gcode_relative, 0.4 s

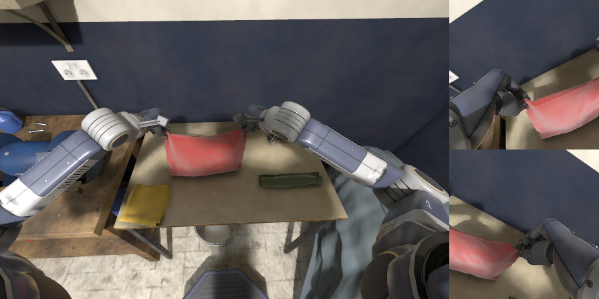R 554 -102 1077, 22 21 -95, 97 0 23, 0, tips 14 44 124, 24 51 126, 4 51 126, -12 47 122, -28 49 110. L 553 167 1077, 23 -21 -95, -97 -1 -23, 0, tips 8 -43 123, 18 -50 125, 4 -53 127, -13 -47 121, -28 -49 109. Base. Head -3 50. Camera 111 -4 1504, 64 -4 -77, -5 -100 0

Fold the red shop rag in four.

T1 G91 G1 X-18.5 Y-0.2 Z-16.9 A0.1 B1.0 C-0.1 S0.0
T2 G91 G1 X-19.0 Y-0.5 Z-17.2 A0.0 B1.1 C0.0 S0.0
